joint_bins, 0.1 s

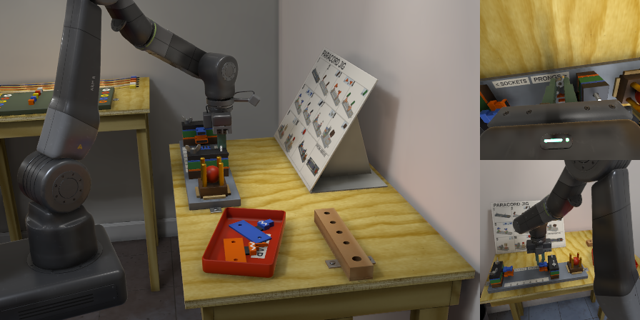R joints -22 27 94 0 59 40, 489 103 872, 0 0 -100, -31 -95 0, 14. Torso joints 338. Base. Camera -15 -1214 1395, 36 86 -36, 92 -40 -2

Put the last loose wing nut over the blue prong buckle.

128 123 124 128 137 126 0 128 128 128 128
